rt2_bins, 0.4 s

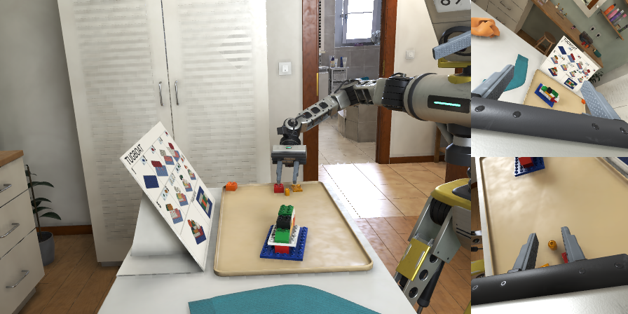R 352 -363 858, 46 64 -62, 81 -58 0, 39. L 360 232 1216, 84 -41 -36, -25 -87 42, 110. Base. Camera 935 713 1263, -35 -90 -26, -93 37 -5

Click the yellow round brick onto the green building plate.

0 127 129 109 128 128 128 165 128 128 128 128 128 128 0 128 128 128
